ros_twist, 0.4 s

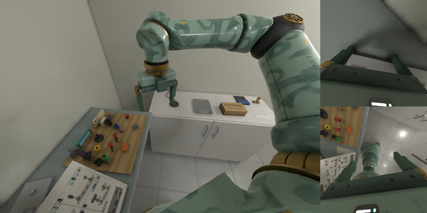R 384 -148 1272, 0 0 -100, 0 -100 0, 110. L 270 588 875, 1 13 -99, 99 -14 -1, 110. Base. Camera 104 -32 1526, 68 -31 -67, -41 -91 0

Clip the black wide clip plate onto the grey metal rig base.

right_twist: {linear: {x: 0.000, y: 0.000, z: 0.000}, angular: {x: 0.00, y: 0.00, z: 0.00}}
right_gripper: {position: 0.110}
left_twist: {linear: {x: 0.013, y: -0.005, z: 0.059}, angular: {x: -0.02, y: 0.00, z: -0.08}}
left_gripper: {position: 0.110}
cmd_vel: {linear: {x: 0.000, y: 0.000}, angular: {z: 0.000}}
